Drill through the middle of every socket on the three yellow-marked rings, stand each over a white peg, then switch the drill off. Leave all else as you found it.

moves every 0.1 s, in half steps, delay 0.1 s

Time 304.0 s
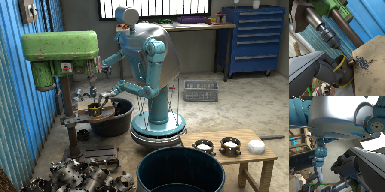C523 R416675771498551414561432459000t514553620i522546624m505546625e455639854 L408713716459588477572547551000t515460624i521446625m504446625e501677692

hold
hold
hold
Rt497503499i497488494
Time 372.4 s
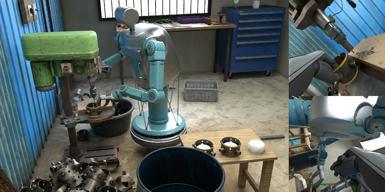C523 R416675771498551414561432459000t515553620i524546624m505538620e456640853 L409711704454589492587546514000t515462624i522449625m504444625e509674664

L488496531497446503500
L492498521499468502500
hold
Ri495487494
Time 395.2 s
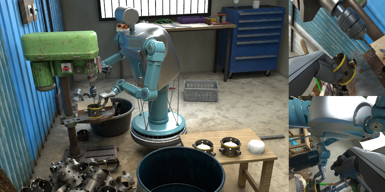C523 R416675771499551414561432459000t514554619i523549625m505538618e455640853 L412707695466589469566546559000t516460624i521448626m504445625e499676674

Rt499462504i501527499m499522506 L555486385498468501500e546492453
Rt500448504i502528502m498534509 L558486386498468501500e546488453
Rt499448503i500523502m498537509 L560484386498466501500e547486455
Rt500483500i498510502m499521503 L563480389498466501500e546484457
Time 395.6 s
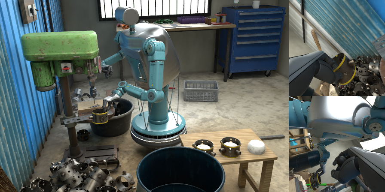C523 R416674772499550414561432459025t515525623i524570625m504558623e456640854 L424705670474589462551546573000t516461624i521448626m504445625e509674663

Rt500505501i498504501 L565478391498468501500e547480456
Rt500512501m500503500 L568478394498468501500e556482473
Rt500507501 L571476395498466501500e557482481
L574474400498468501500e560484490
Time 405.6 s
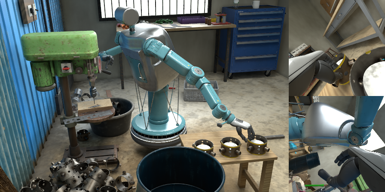C523 R417660797499551414561432459050t515514624i521579625m504579626e463627858 L635713585532593482414536536000t516461624i521448626m504445625e570641659

hold
hold
hold
hold
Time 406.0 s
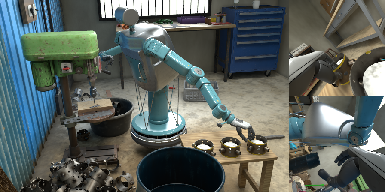C523 R417660797499551414561432459050t515514624i521579625m504579626e463627858 L635713585532593482414536536000t516461624i521448626m504445625e570641659

Lt503485494i499510496m500505498
L500496500500500500500t501494498i500504498m500502499
L500494500t500501500i500499500m500499500
L500490500
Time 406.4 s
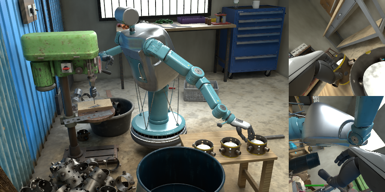C523 R417660797499551414561432459050t515514624i521579625m504579626e463627858 L635713585531593482414536536000t516461624i521448626m504445625e571641659

L498486501t500501500i500499500m500499500
L499482498501500498500i500499500m500499500
L499470496t500504500i500496500m500496500e516476506
L496454495501500498500t500507500i500491500m500493500
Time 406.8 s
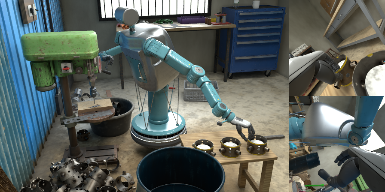C523 R417660797499551414561432459050t515514624i521579625m504579626e463627858 L635711585532593482414536536003t515463624i521446626m504443625e572639660

L491442490502502499500t500507500m500495500
L482438482502504501500t500502500i500496500m500499500
L463438467503506510500t500505500i500495500m500496500
L443440457503510518500i500495499m500495500
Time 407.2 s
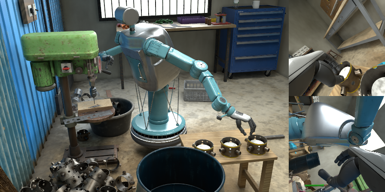C523 R417660797499551414561432459050t515514624i521579625m504579626e463627858 L633701583532593483415537538016t515469624i521438626m504438625e577631663

L422444448503516524500e514452492
Re501500502 L407448449504520528500i500497500e511454488
L398450453505526530500
L392454461507532531500e504484499
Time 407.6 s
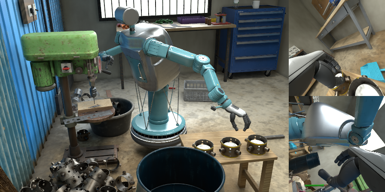C523 R417660797499551414561432459050t515514624i521579625m504579626e463627858 L616687572515597483415522548025t515473624i521433625m504433625e580622661

L389458471509540529500e503490503
L385462480508544527500e502494501
R500500500 L383468492507548523500e500510508
L380474498507552523500
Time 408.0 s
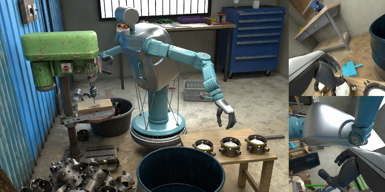C523 R416660797499551414561432459050t515514624i521579625m504579626e463627858 L591678566490599488429502570026t515473624i521432625m504433625e581619661

L380482505506554521500
L377486508504556520500
L375490515501558518500
L376492517501560516500
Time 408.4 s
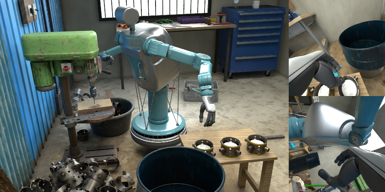C523 R417660797499551414560432459050t515514624i521579625m504579626e463627859 L565673567473596500462490592026t515473624i521432625m504433625e581620661

L376494519500560515500
L375494521498560515500
L373492522494560514500
L375492521492560515500
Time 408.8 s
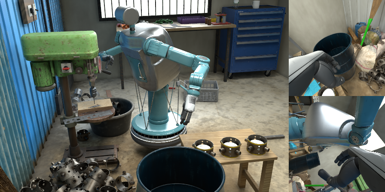C523 R417660797499551414561432459050t515514624i521579625m504579626e463627859 L537671571466593513507489599026t515473624i521432625m504433625e578623658

L375488523490560516500
L376486525488560514500
L375482527486560515500e469508453
L375480527484558515500e466504450
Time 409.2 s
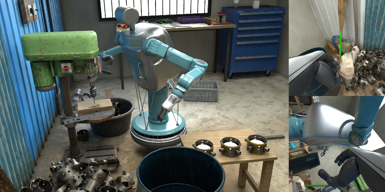C523 R417660797499551414561432459050t515514624i521579625m504579626e463627859 L511668577464591522550499587026t515473624i521432625m504433625e573627650

L377476529482558518500
L380472532480558518500
L383470533479556519500
L384468537479554519500
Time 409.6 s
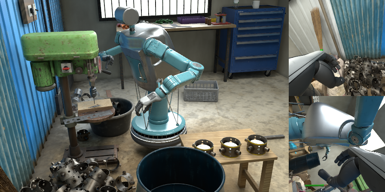C523 R417660797499551414561432459050t515514624i521579625m504579626e463627858 L484663583464590526581516556026t515473624i521432625m504433625e565627639

L385464541479554521500e447476443
L388464544479552521500e443470444
L405470539483542520500e448472453
L425474535487534519500
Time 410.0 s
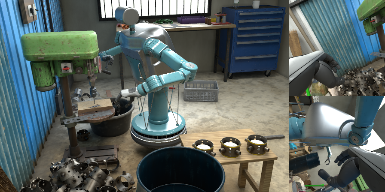C523 R417659797499551414561432459050t515514624i521579625m504579626e463627858 L462656591462589526592533521026t515473624i521432625m504433625e554623627

L435478532488530516500
L435476534488530516500
L432474539487532519500e436554488
L426474545487534521500e423572494
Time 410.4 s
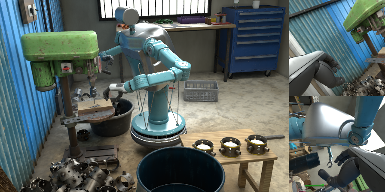C523 R417660797499551414561432459050t515514624i521579625m504579626e463627858 L444650600458586528588546490026t515473624i521432625m504433625e544621621

L417470556489536524500e410562492
L410464567489540526500e400548493
L408462576490542528500e393540499
L412464581492540530500e391534506
